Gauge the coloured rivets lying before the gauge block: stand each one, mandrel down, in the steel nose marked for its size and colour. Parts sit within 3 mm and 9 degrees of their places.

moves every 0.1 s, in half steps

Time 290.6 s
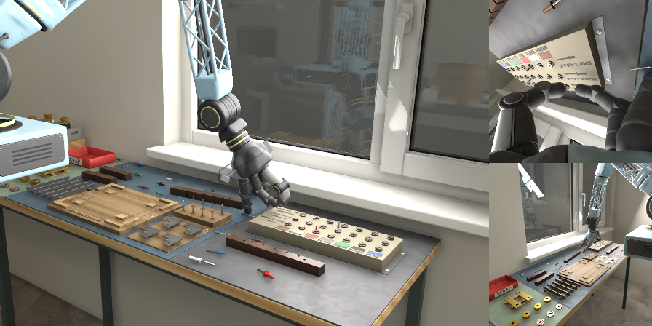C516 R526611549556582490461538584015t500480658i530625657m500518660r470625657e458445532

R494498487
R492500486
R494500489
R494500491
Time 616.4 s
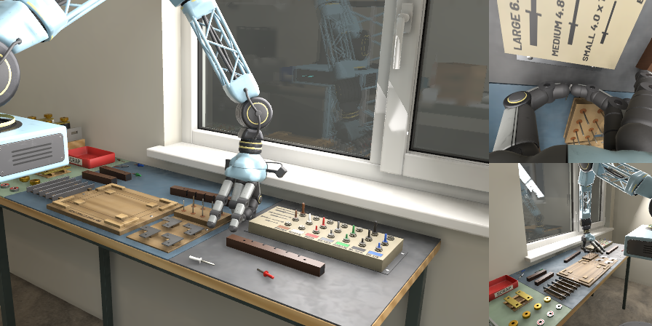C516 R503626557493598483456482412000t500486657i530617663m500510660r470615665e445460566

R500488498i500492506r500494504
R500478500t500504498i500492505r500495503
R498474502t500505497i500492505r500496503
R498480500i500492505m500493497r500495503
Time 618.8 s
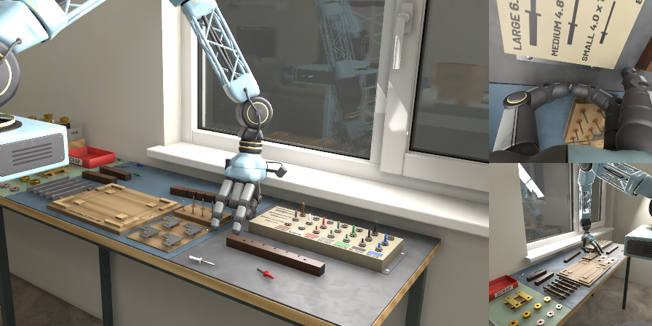C516 R503625557493598483456481412003t500485657i530599675m500511660r470595676e445461566

R500480500t500491501i500513492m500507500r500515492
R500466500t500493500i500515491r500517491
R500460500t500499500i500515490r500516490
R500470498i500511491r500515489
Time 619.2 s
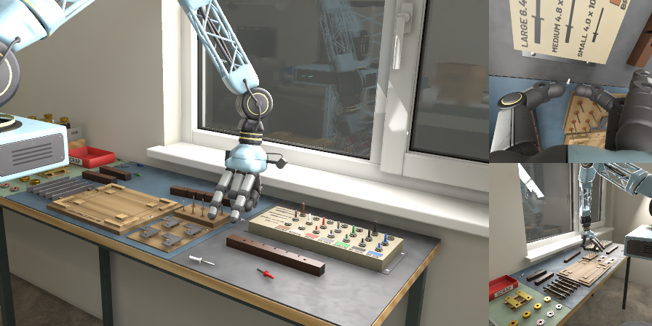C516 R503619557493598483456482412016t500478658i530615665m500518660r470613666e442457565

Rt500502500i500506495r500513490
Ri500506495
Ri500505496
Ri500505496
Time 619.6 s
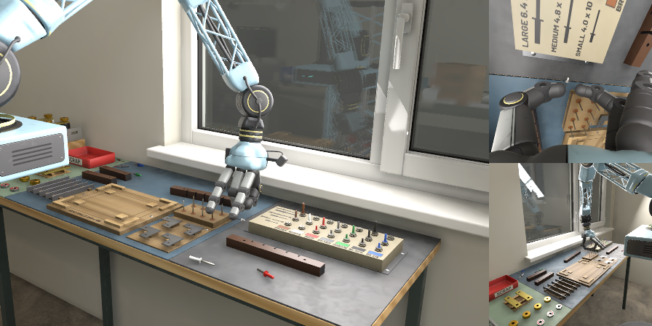C516 R503618557493598483456481412015t500480658i530619662m500518660r470624658e442456565

R502498502504504503500i500505496r500501499
R505494505509512506500i500505496
R507494505513516506500i500504496
R507498505513516506500
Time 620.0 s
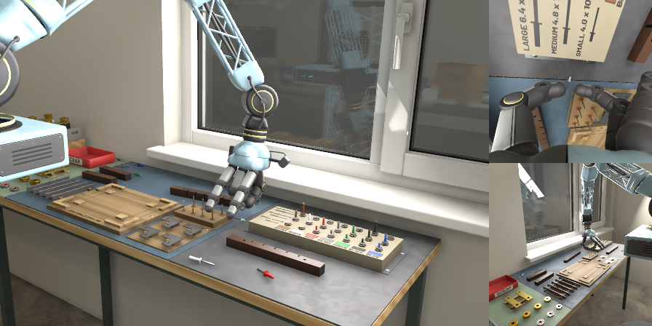C516 R504617558489599489450485415015t500480658i530623658m500518660r470624657e445455561

R505502505511512506500
hold
hold
hold
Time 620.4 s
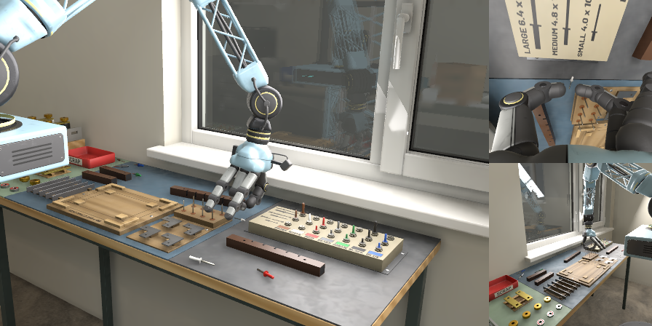C516 R504618559486599493447487416015t500480658i530625657m500518660r470624657e448454557

hold
R493508493
R486518489500498500500
R488528490
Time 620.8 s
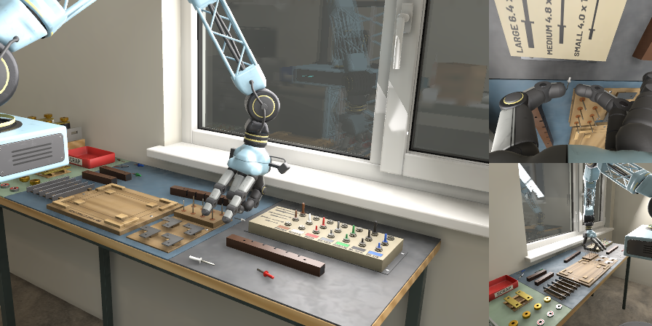C516 R503619558486599493447487416015t500480658i530625657m500518660r470624657e449455557

R497530495
R500526500e516516499
R500520502
R500514500
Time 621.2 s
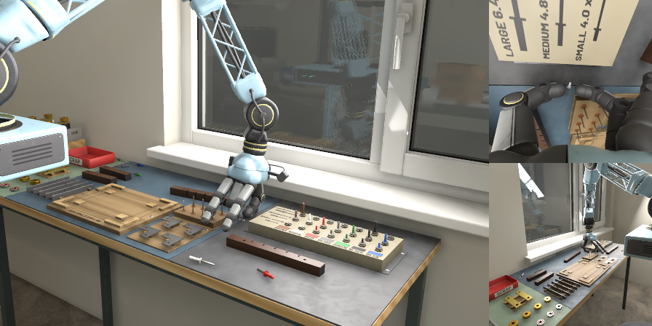C516 R503625557486599493448487416015t500480658i530625657m500518660r470624657e452458557

R500512498
hold
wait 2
Rt500502501m500497500
R501502496t500504501m500495500
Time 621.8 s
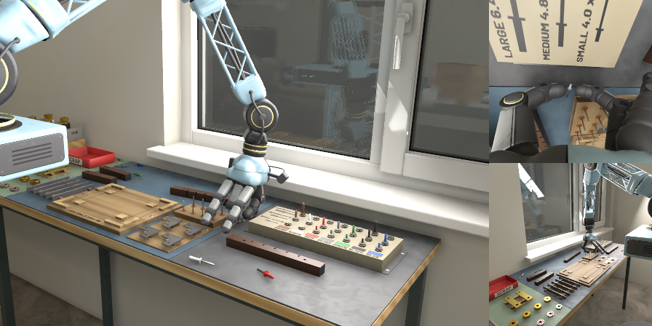C516 R503626557486599494448487416013t500481657i530625657m500517660r470624657e452458557

Rm500495500
Rt500503501m500495500
Rt500503501m500495500
Rt500503501m500495500
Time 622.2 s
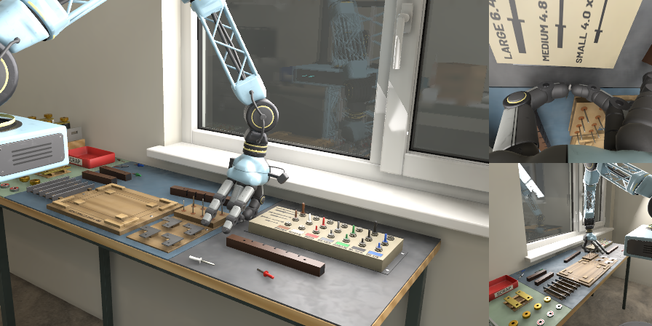C516 R503626557486599494448487416002t500485657i530625657m500511660r470624657e452458557

Rt500503501m500496500
Rt500499500m500499499
Rt500500499i500498502m500496497r500498502
Rt500502498i500494505m500493496r500493506
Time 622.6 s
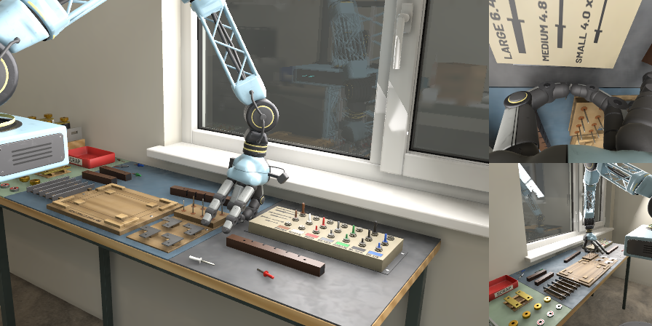C516 R503626557486599494448487416000t500486657i530624657m500509660r470624657e452458557

Rt500504498i500493506m500492496r500493506
Ri500492506r500492506
R500496500i500492506r500492506
R500488500i500492506r500492506
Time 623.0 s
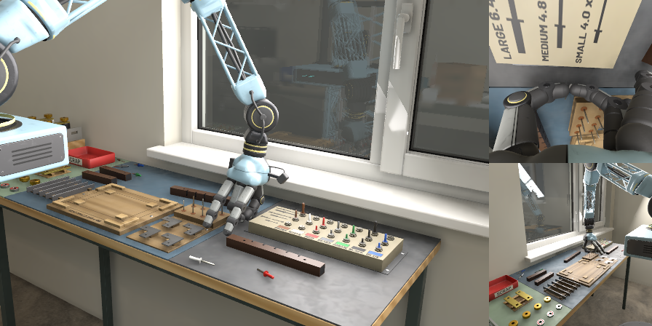C516 R503626557486599494448487416000t500486657i530615664m500509660r470615665e452458557

R500478500i500492505r500492505
R500472500t500505498i500492505m500493496r500492505
R500480500t500503499i500492505m500495497r500492505
R500492500t500502499i500492505m500497498r500493504
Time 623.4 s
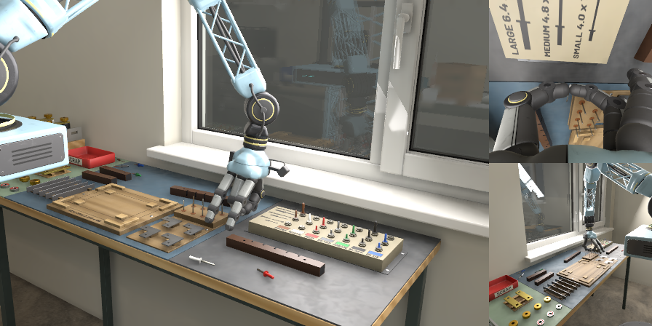C516 R503621557486599493448487416000t500486657i530607670m500508660r470606671e450455556

Ri500497502r500498501
Ri500501499r500502499
Ri500504497r500504497
R500506500
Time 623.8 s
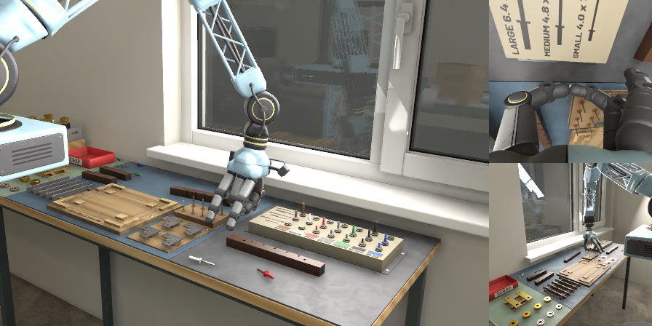C516 R503621557486599493448487416000t500486657i530603672m500508660r470604672e450455556

R500518500498500502500
R500524500496500501500i500502499m500496498r500502499
R500520500
R500510500
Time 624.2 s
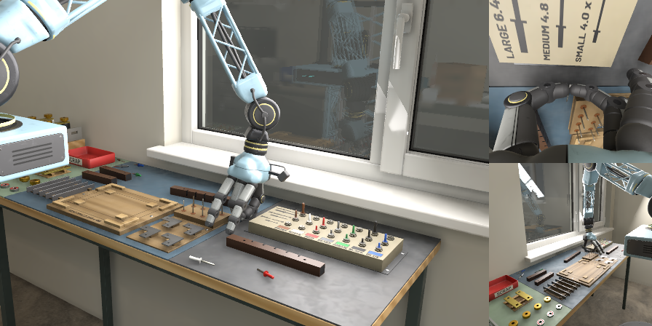C516 R503625557485599491448485416000t500486657i530606670m500508660r470606670e451459559

hold
hold
hold
hold
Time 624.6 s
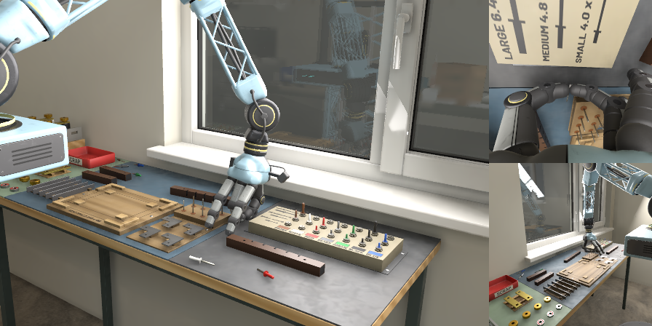C516 R503625557486599492448485416000t500486657i530607670m500508660r470607670e451459559

Rt500501500m500498499
R500502500t500499500m500499500
Rm500501500
Rt500499500
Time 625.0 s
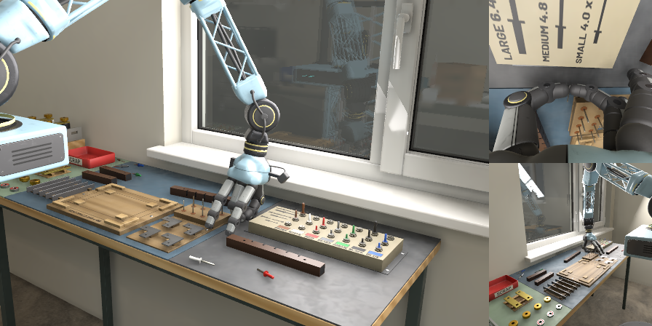C516 R503626557486599491448485416000t500486657i530607670m500509660r470607670e451459559

Rt500498500i500502499m500503500r500502499
Rt500497500m500503500
R500490500t500494500i500505497m500507500r500505497
R500480500t500493501i500510493m500507500r500510493
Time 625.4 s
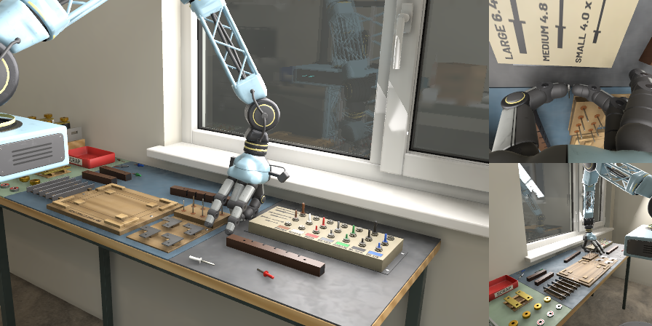C516 R503624557486599492448485416009t500482657i530610668m500514660r470610668e451459559

R500464500t500495501i500512491r500512491
R500458500t500499500i500510492r500510492
R500468500t500501500i500507494r500507494
hold
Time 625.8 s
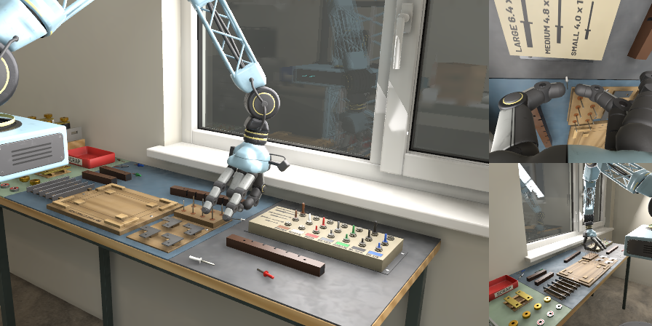C516 R503618557486599492448485416015t500479658i530622659m500517660r470622659e448454558

R500500500500500502500i500503498r500503498
hold
hold
R501498504501490496500
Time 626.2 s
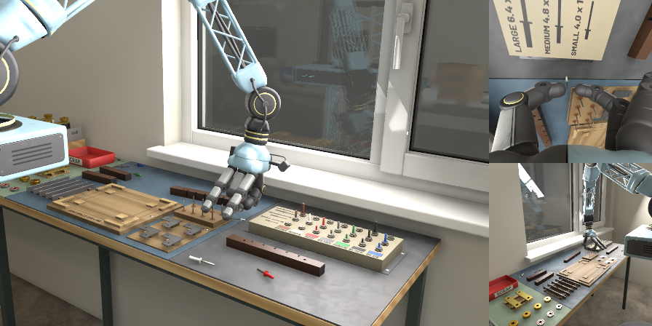C516 R503618557485599491448485416014t500480658i530625657m500518660r470625657e448454558

R503496507499480492500
R504494511498470489500
R504498511496466487500
R504502511498470489500
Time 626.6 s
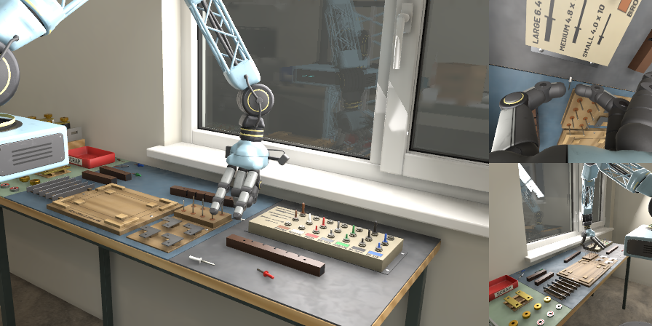C516 R504617559495599488466487407014t500480658i530625657m500518660r470625657e444453559

R503502507497478491500
R502502502499488496500
hold
hold
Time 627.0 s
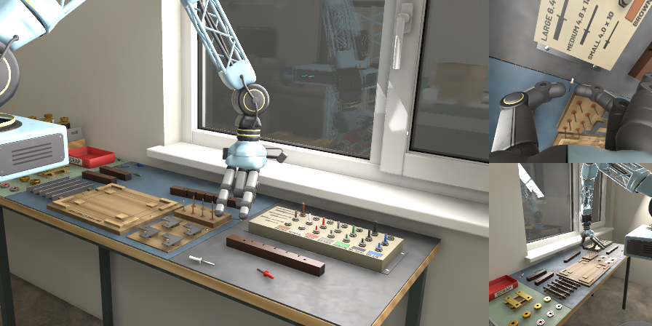C516 R504618559498599487473487405014t500480658i530625657m500518660r470625657e443452561

hold
hold
R496508491
R493518484
R493528484
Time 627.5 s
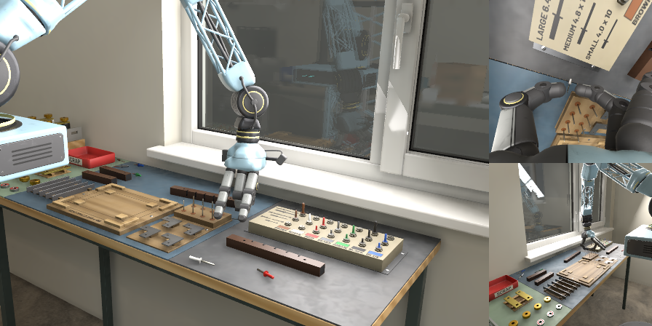C516 R504619558498599487472487405014t500480658i530625657m500518660r470625657e443453560

R497530493
R500526500
R502520502
R500514500
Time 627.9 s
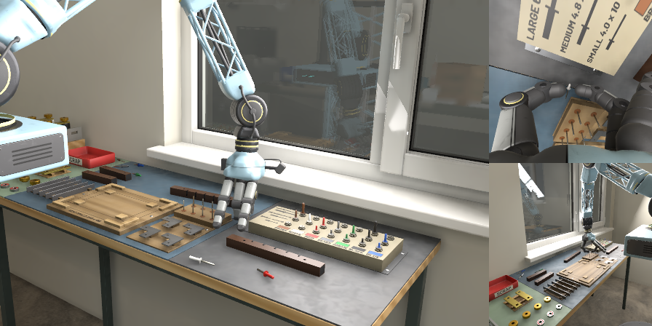C516 R503625557498599487473487405014t500480658i530625657m500518660r470625657e446456561

R498512500
hold
R498506498
hold
Rt500499502
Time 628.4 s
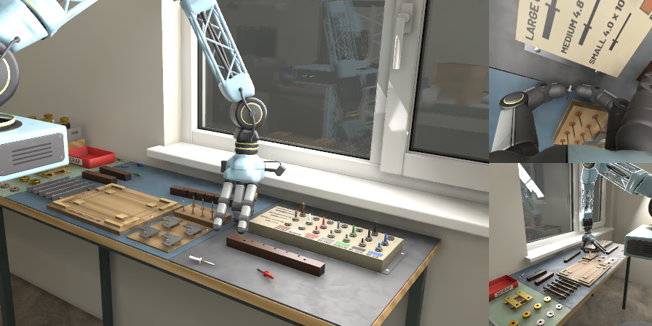C516 R503626557499599488472488405013t500481657i530625657m500518660r470625657e447457561

hold
R498504498t500502502m500496500
Rt500504501m500495500
R498502498m500495500
Rt500503501m500494500
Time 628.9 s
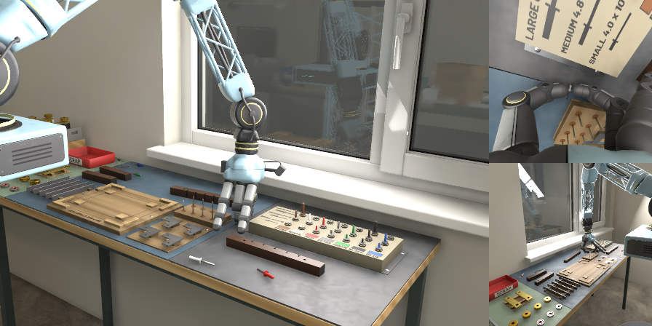C516 R503626557499599488472488405005t500484657i530625657m500513660r470625657e447457561

R498502498t500503501m500495500
Rt500503501m500495500
R498504498t500503501
Rt500499500m500499499
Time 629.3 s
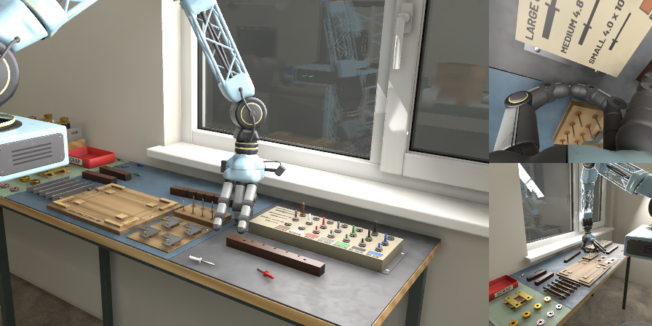C516 R503626557499599488472488405000t500487658i530625657m500509661r470625657e447457561

Rt500500499i500499501m500496497
Rt500502498i500496504m500494496r500496503
Rt500504498i500491507m500493496r500491507
Ri500491507m500494497
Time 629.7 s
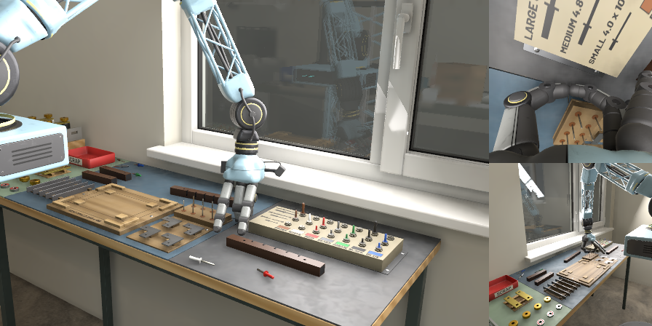C516 R503626557498599487472488405000t500487656i530618663m500506659r470618662e447457561

R500498498i500492506r500492506
R500492498i500492505r500492506
R500482500i500492505m500494497r500492505
R498474500i500492505r500492505
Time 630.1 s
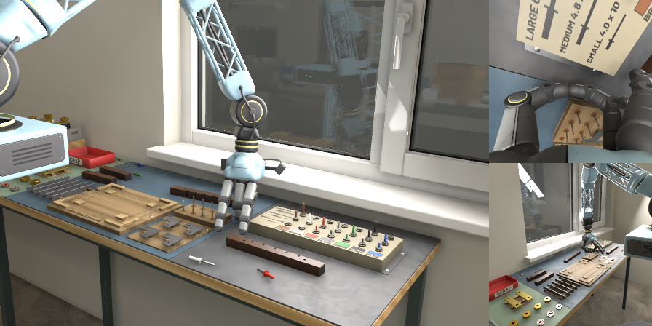C516 R503624557498599487472487405000t500487657i530609668m500506659r470610668e446456561

R500476500i500492505r500492505
R500486500i500492505r500492505e495490493
Ri500492504r500492504e501496494
hold
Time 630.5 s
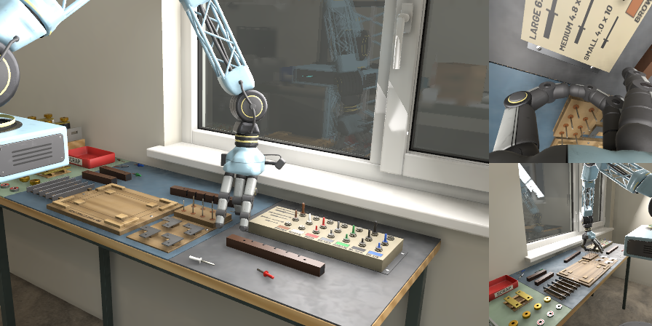C516 R503621557498599487472487405000t500487657i530599675m500506659r470599675e445454560

Rt500504498r500496502
R500498500500500498500i500497501r500497501
R505490497502494490500
R512480490505486481500
R526472480507476471500
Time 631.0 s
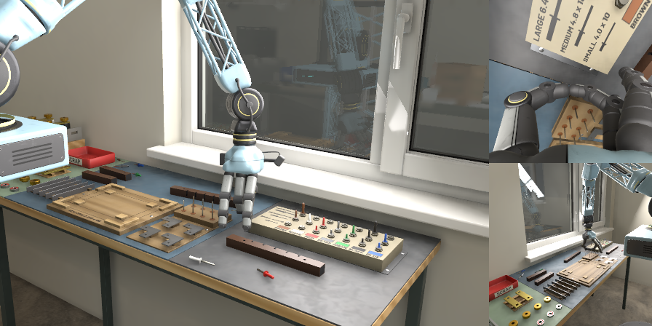C516 R504620557503599488475489404000t500487657i530595676m500506659r470595676e443451558

R542468471509470461500
R558466462506468452500
R567466453505468448500
R574468450506468446500
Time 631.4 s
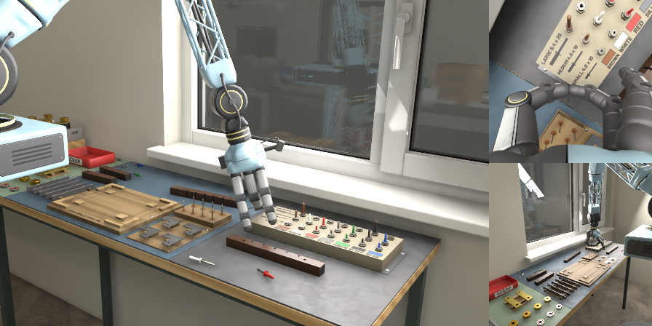C516 R516613549536593498496499400000t500487657i530595676m500506659r470595676e444443548

R576470449504470446500e542498445
R579474447502472445500e547518464
R578480451502472445500e554538481
R576484451502474445500e563556489
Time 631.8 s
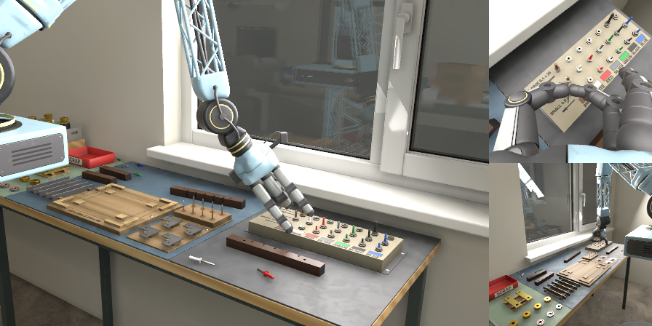C516 R532607540566574510516498401000t500487657i530595676m500506659r470595676e453445540

R569492453499478447500e569572498
R557500464501480451500e568584504
R537510474501484462500e559582509
R519514485501490474500
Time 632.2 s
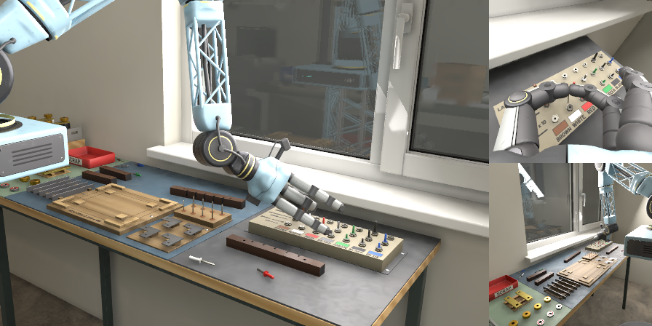C516 R544606532584551520529491405000t500487657i530595676m500506659r470595676e465459540

R507508493500496486500
R502504498501498494500
hold
R500500500500500498500
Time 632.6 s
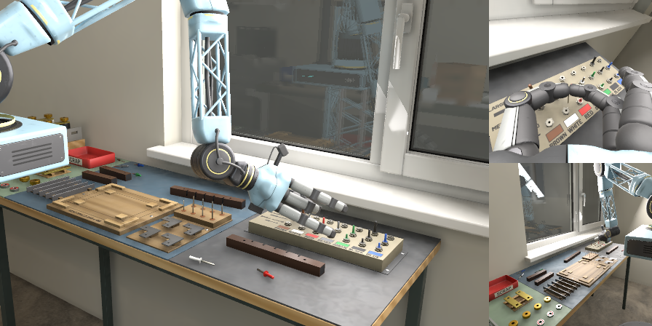C516 R545607531586545523530489405000t500487657i530595676m500506659r470595676e468463540

hold
hold
R492504499
R480510498
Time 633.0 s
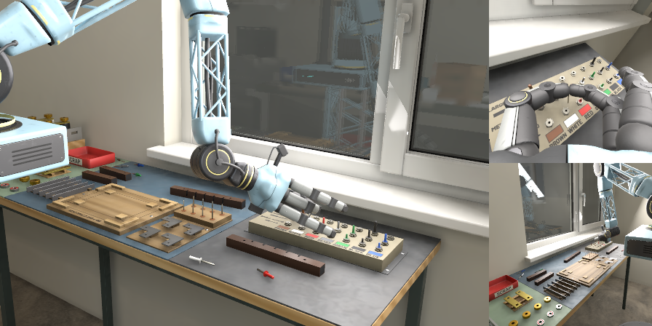C516 R545607531587545522530489405000t500487657i530595676m500506659r470595676e468464541

R480512498
R490512498
R500510498
R504510499
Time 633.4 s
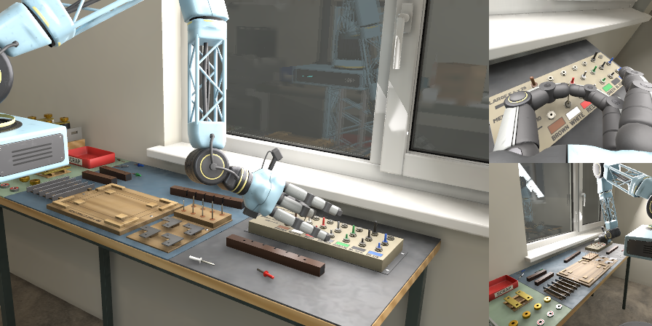C516 R542609531587545522530489405000t500487657i530595676m500506659r470595676e469466541

R504508501
R502508500
R500506500
R496504497
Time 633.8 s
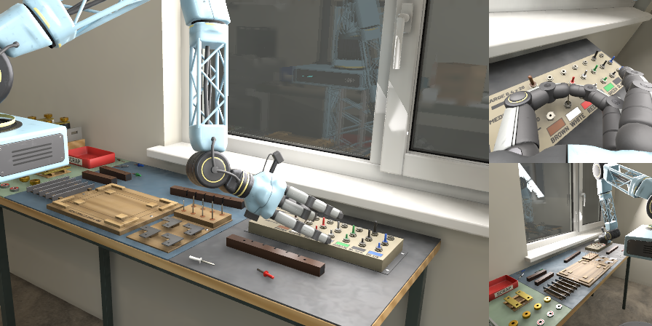C516 R543611531587545522530489405000t500487657i530595676m500506659r470595676e470468541

R491502496
R487500494
R487500494
R485500493
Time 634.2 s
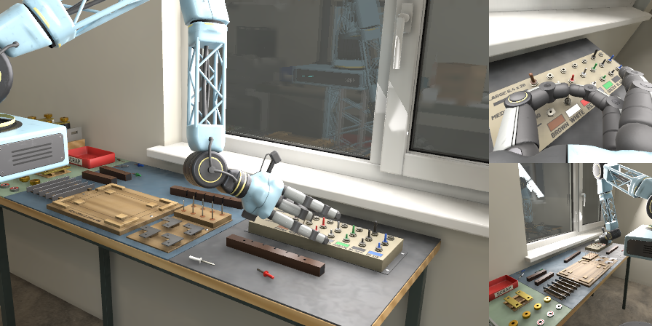C516 R541610530587544522530489405000t500487657i530595676m500506659r470595676e470467541

R485502493
R485502491
R489504492
Rm500494497r500499500
